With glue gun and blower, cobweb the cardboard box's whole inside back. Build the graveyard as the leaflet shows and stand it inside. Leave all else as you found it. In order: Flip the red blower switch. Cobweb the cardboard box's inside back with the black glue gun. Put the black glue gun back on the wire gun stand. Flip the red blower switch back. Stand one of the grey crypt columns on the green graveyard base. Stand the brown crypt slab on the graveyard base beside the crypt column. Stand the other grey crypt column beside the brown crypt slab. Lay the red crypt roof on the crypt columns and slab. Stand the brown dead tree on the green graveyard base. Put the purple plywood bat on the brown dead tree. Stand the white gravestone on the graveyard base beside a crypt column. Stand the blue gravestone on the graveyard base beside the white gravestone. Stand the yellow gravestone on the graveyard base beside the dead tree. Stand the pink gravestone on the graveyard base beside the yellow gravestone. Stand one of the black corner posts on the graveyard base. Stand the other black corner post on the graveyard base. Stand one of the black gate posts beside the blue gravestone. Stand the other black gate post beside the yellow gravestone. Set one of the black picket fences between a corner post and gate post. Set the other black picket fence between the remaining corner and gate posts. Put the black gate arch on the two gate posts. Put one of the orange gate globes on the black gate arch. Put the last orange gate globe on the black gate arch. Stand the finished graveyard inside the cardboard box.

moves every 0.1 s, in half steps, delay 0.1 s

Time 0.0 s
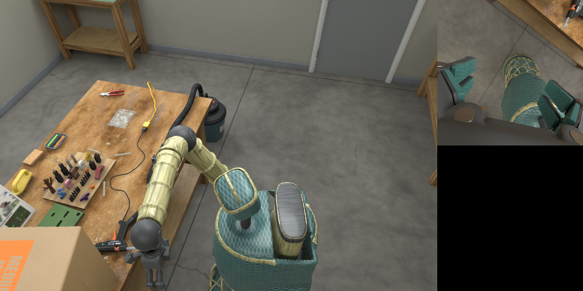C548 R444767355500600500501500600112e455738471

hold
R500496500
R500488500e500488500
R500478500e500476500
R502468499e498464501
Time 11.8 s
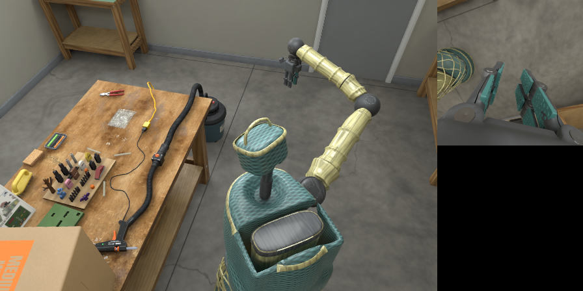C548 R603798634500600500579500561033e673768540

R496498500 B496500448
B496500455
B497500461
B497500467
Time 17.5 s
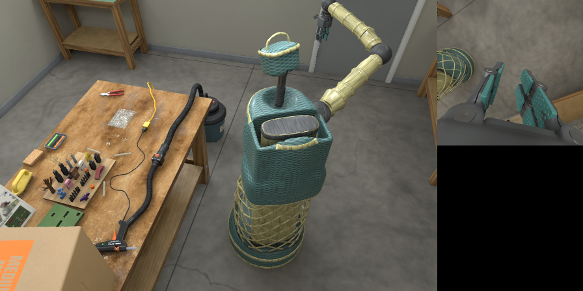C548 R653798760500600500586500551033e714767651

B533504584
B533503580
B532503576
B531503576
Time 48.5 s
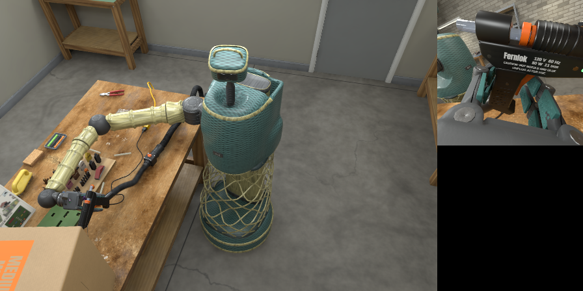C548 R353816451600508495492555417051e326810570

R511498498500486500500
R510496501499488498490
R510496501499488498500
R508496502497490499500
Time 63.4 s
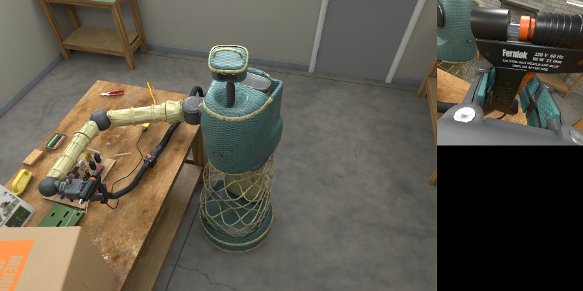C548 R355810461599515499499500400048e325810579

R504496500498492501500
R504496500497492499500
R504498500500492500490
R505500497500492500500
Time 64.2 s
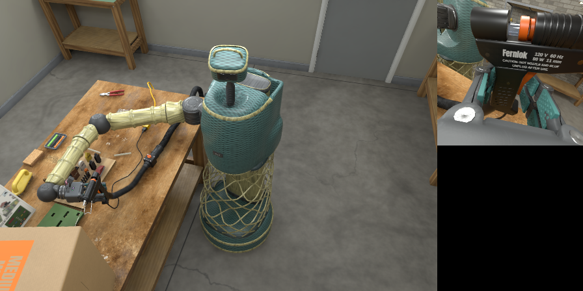C548 R355810461599515509509504400048e326810572

R501500494506502501500
R501500497503504501504
R499498498500508500490
R498498501498510501500
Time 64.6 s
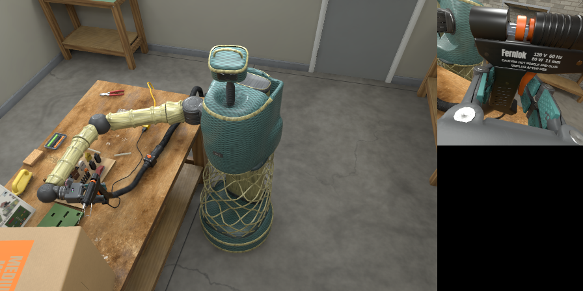C548 R355810460599514507506507400048e326810573

R498498501498510501500
R498498501498510501500
R499496498500510500500
R497496499500510500509
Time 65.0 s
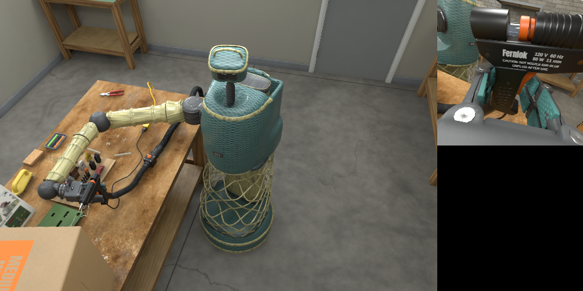C548 R355810460599515500499507400048e325809577

R498498501498510501500
R498498501498512501500
R498498501498510501490
R498496501497510499500e499506520
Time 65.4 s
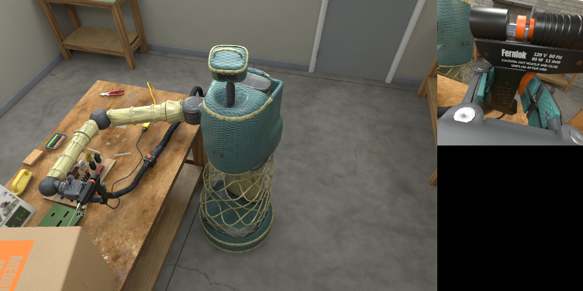C548 R354810460599515491490508401050e325809582

R499496498497510499500
R497498499500510500500
R498496501500510500500
R498498501498510501500
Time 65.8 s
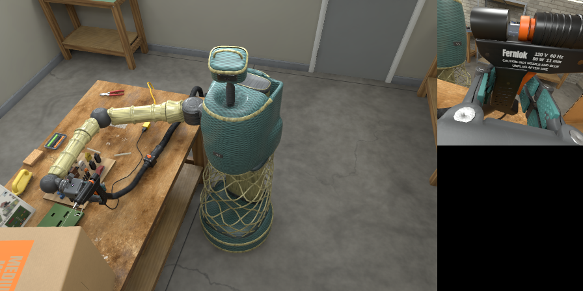C548 R353810460598514485484508402048e325810585

R498496501498510501509
R498498501498510501500
R498498501498510501490
R498496501498510501500
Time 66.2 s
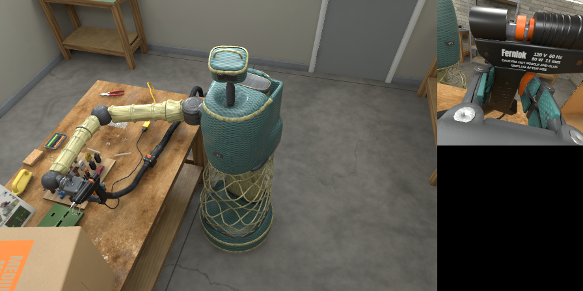C548 R352810460596515477475508403050e324810591

R498496501498510501500
R498498501498510501500
R498498501499508498500
R500496500
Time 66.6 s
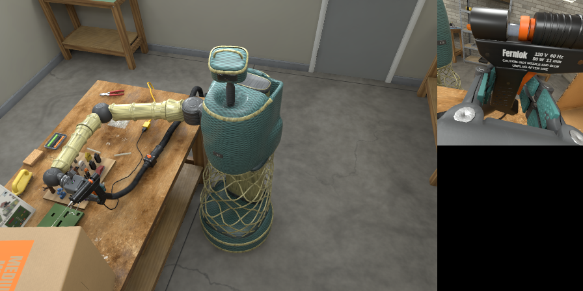C548 R352810460594515470469508405048e325809595

R502496499498502501490
hold
hold
hold
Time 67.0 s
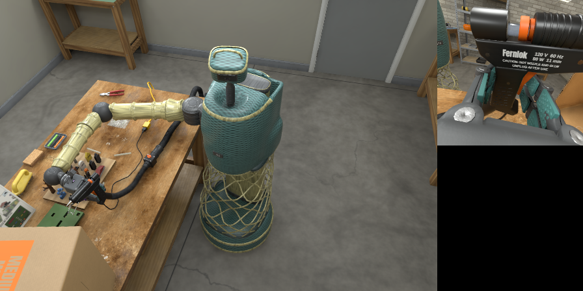C548 R351810460594515468467509406047e325809596

hold
R502498499498504501510
R500498500498508501500
R498496501497510499500
R498496501497508499490
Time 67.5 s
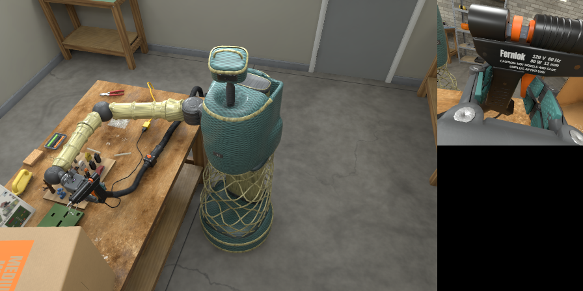C548 R351810460593515466464508407058e325809597

R498498501500508500490
R499498503500508500490
R501498502500508500490
R500498500500506500490
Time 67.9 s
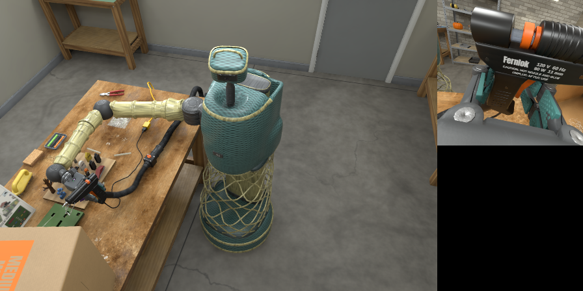C548 R350810461590514459458509410052e325809602

R498498497502504499490
R500500496503502498500
R500500496505500497500
R498500494505500497500
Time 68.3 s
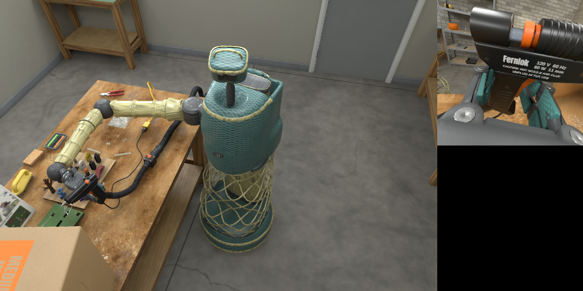C548 R350811460589514457456512411051e325809602

R498500494506500498500
R501500494506500498500
R501500494505500497500
R500500496507500496504
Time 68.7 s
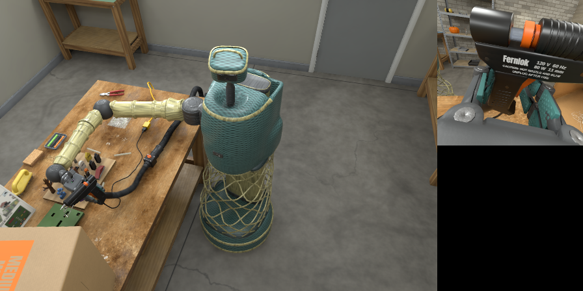C548 R349811459590514458456518412051e325809600

R498502494507500496500
R498500494505500497500
R501502494505500497500
R501500494505502497490
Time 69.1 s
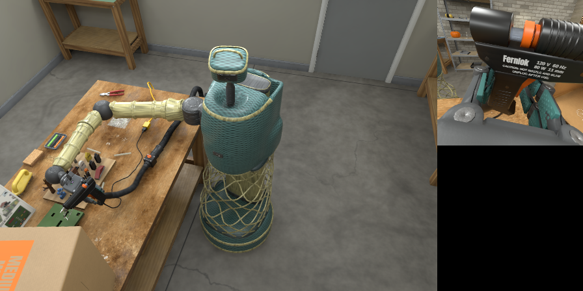C548 R349812458590514459457523413051e325809599

R500500496507502496500
R500502496507500496500
R500502496505500497500
R500502496506500498506
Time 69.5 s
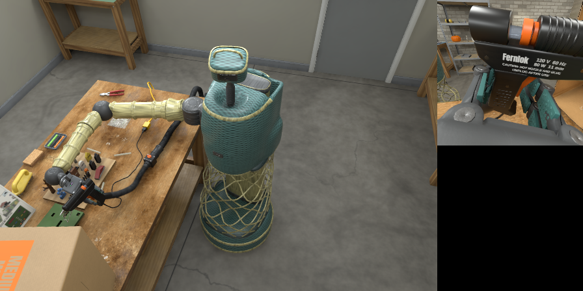C548 R348813457591513460458530415049e325809597

R500500496506500498500
R500500496505500497500
R498502494507500496500
R501502494507500496490
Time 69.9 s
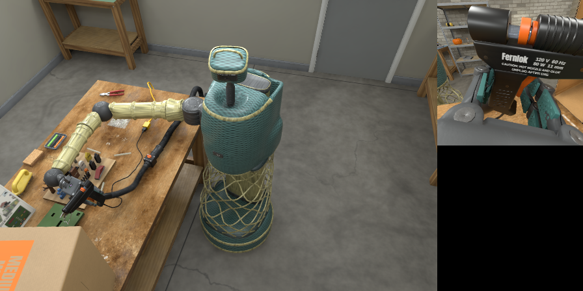C548 R347814456591513460458536416050e325808596

R501502494505500497500e501510494
R500502496505500497500
R500502496505500497500
R500502496507500496497
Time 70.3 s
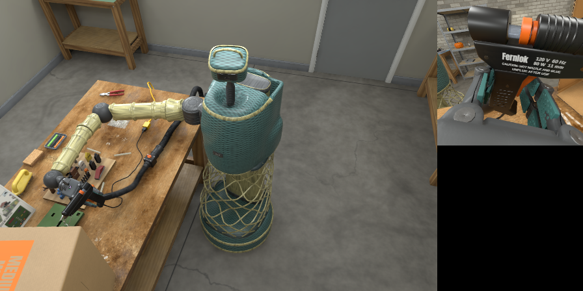C548 R347815455591512461459540418048e325810595

R500500496508500497500
R501502497506500498500
R501502497503500498500
R501500497503500498490
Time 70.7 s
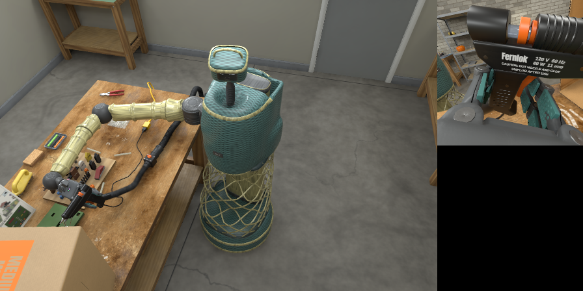C548 R347816454592512462461546421049e325810593

R502498499500500500500
R506494501495500503500
R507492503492498503500
R507492503492498503500
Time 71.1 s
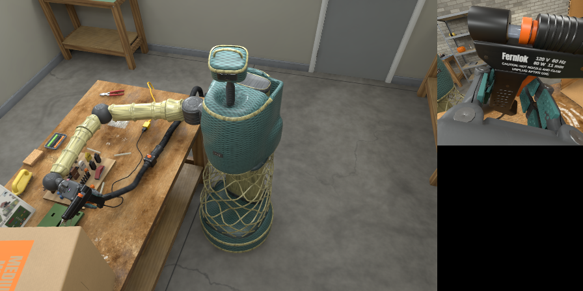C548 R347816454592512462461546421048e325809593

hold
hold
hold
hold
R500494500498492501508
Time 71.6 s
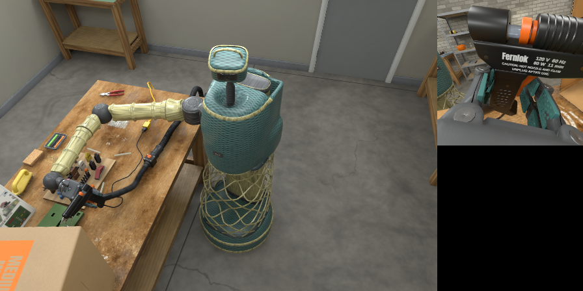C548 R347815454592512462461544419048e325809593

R499490498496486500500
R502492496496486500505
R508496497497488502490
R506496498498492501500
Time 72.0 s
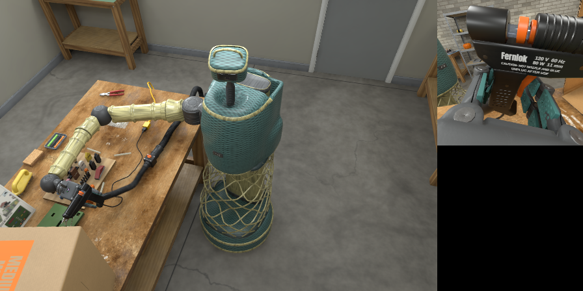C548 R347815454594511469467542415049e324809589

R503496498500496500500
R503500498502498499500
R502500499503500498500
R502500499503500498509
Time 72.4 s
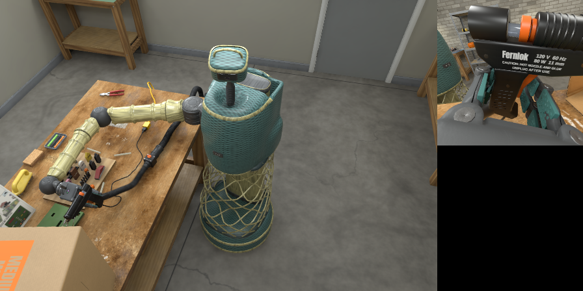C548 R347815454595511473470542414048e325809586

R501500497503500501500
R501500497503500501500
R501500497502500499490
R502498499502500499500
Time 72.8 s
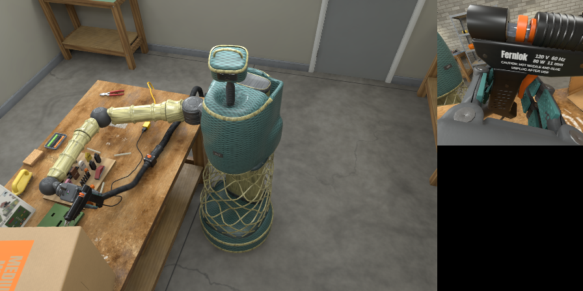C548 R347815453596511473471545416050e325809585

R502498499
hold
R502498499500500500500
hold
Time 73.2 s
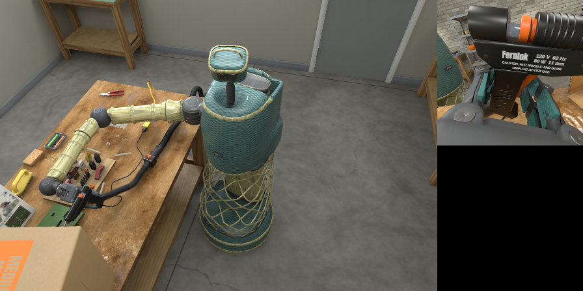C548 R347815453596511473471547416048e325809585

R503498501500500500490
R503496501
hold
hold
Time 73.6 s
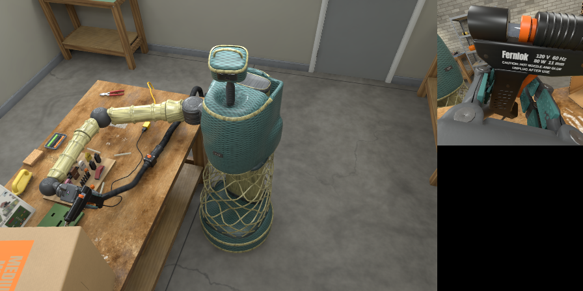C548 R347815453596511473471547417047e325809585

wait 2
R501498502500502500500
R501498502500504500500
R501496502499506498500
R501496502499508498500
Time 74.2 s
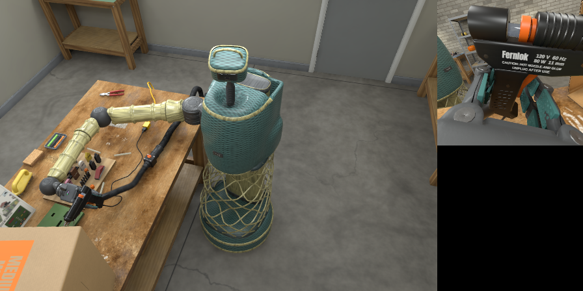C548 R347815453595510471469548418047e325809587

R501498502499510498500
R500496504496512500500
R502494506495516503500
R505494511491520508500
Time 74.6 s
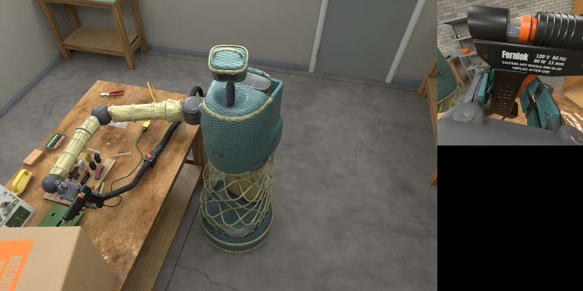C548 R347815454593509464464547419047e325810591

R507492515489524512500
R506490517487528513500
R506490517488530515500
R506492517486530516500
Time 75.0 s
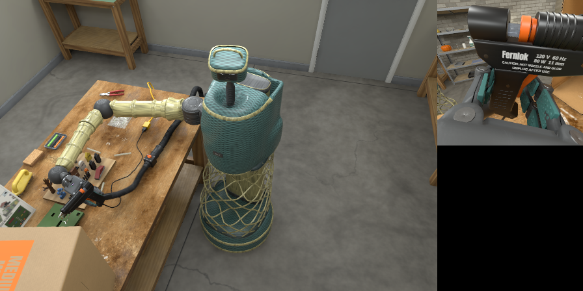C548 R348814457583513445445537425047e326808608

R506492517486528516500
R506488517486528516500
R506488517486530516500
R508490516484530515500
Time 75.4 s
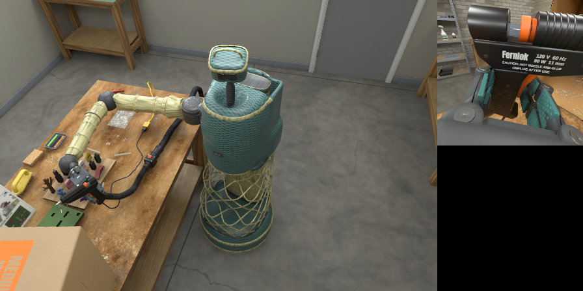C548 R349813460567516428426523436047e329807623

R508492516484530515500
R505492516486530516500
R505490516485528514500
R507490515485526514500
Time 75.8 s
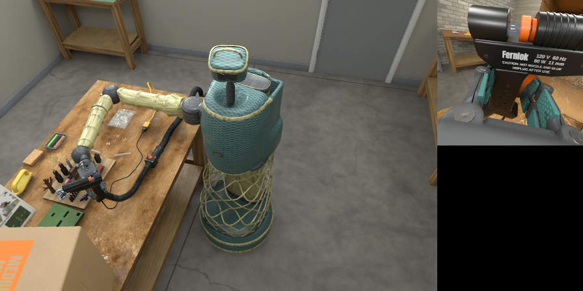C548 R350812464548515413412508453047e332806635

R506492513487522513500
R505492508489516509500
R505494504492510505500
hold
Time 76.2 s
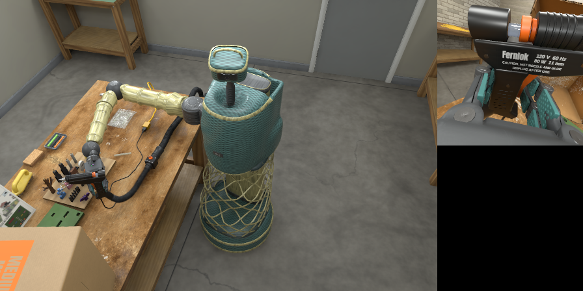C548 R351811467535512407407499465047e335806641

hold
hold
R501496494498496501500
R501496494498490501500
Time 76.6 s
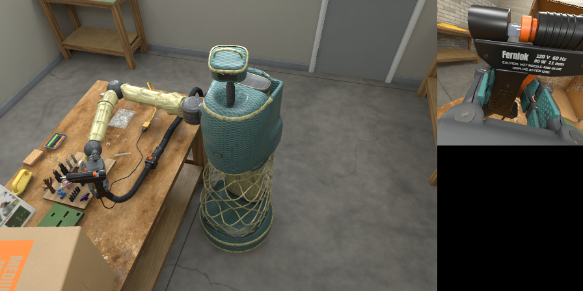C548 R351811467534511406406498466047e335806641

R502496492500482500500
R502496489499474498500
R501494487499468498500
R501494487501466497500
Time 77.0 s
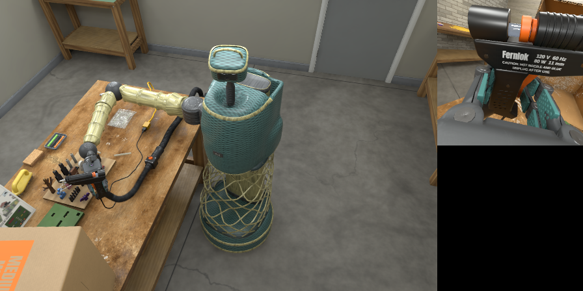C548 R351810466548512413412499452047e332806635

R502494489501466497500
R502494489499466498500
R501494490499466498500
R501496490501466497500
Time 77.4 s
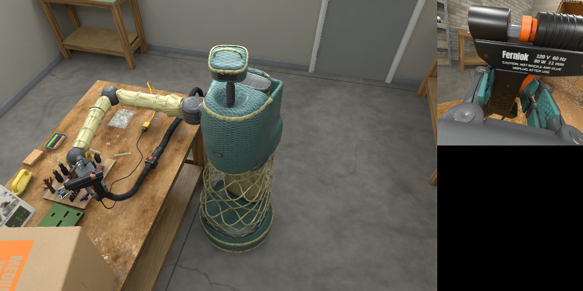C548 R351810464566512425425501434047e330807626

R503496491501466497500
R503496491503464498509
R502496489503466498500
R501494490501468497504
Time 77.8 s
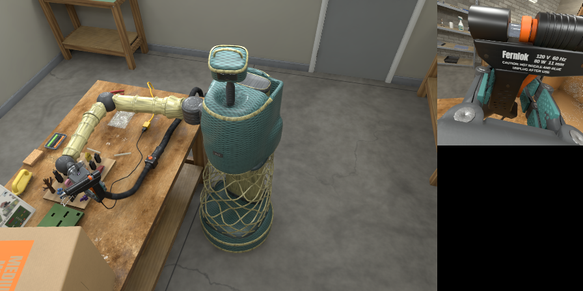C548 R351810462582512444443504418051e326807613

R501494494501476497500
R503496498500484500490
R504496500498492501500
hold
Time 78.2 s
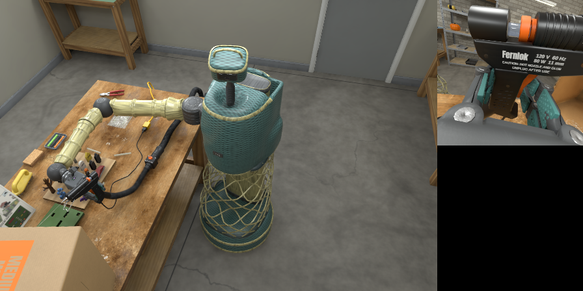C548 R350809461591511460459506409048e325807602

hold
hold
R503496501497498502509
Re500524500
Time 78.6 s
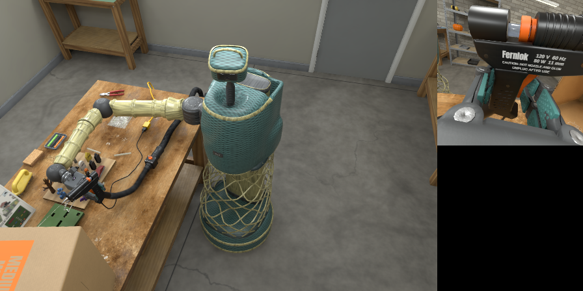C548 R350809461591511460459506409047e325807601

R503496501e501524497
R501500502498500501490e500514500
R501498502
R503496501496500500500
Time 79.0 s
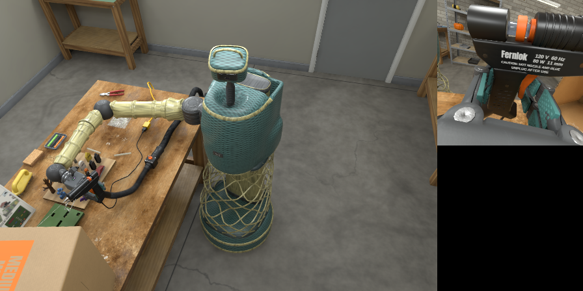C548 R351809461591512461460505408050e325809601

R506496501
hold
hold
R503496501497498502490
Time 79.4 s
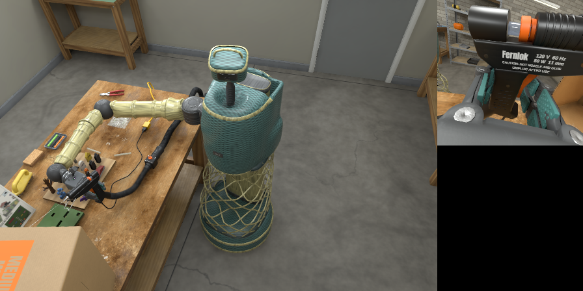C548 R351809461591511460460504408048e325809602

hold
hold
R503498501498496501500
R506498498497490502500
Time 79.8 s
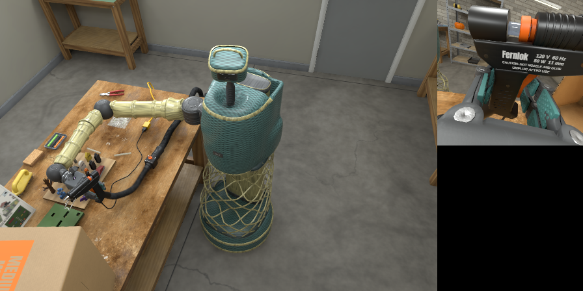C548 R351809462591511461461503408047e325809601

R509498496497482502500
R511498495497476502500
R512498497498472501500
R512498497498470501510
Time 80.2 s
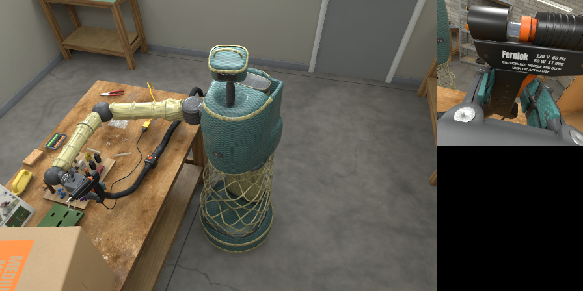C548 R352809461596512474474501403047e325809592

R512500497497470499500
R513500499497468499490
R513500499498468501500
R512500497498470501490
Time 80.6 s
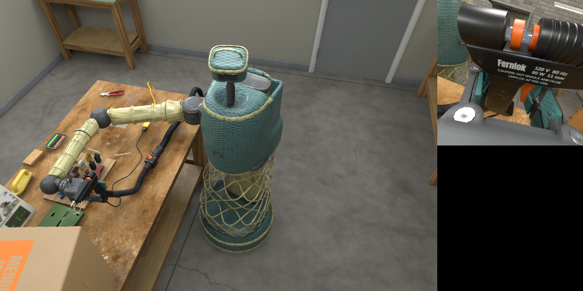C548 R354809461599511496496500400053e325810579

R511500498498476501490
R509498499498482501500
R507498500501490502500e503506479
R504498500503496501504
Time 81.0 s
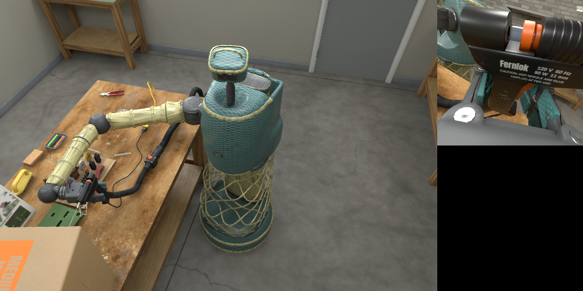C548 R356809461599511512512500401049e326810571

R503500498503498501500
R503500493506498501500
R503500493508500502500
R503500493508500502490
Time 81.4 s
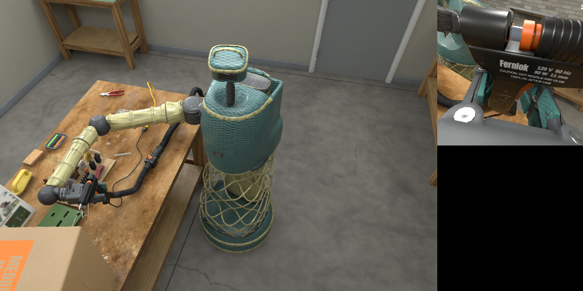C548 R356810460598511514513504401049e326810569

R501500494507500500500
R503500493507500500500
R503500493508500502500
R504500495508500502506
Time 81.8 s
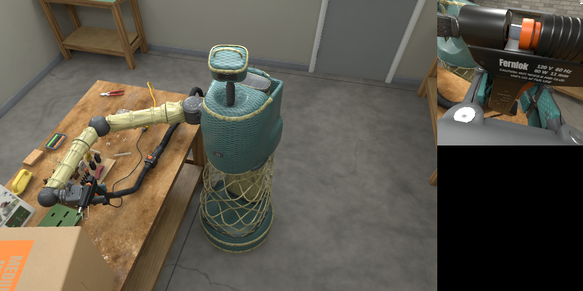C548 R356810458598510514513510401048e326810568

R503500493507500503500
R503502493508500502500
R503502493507500500500
R503502493507500500490
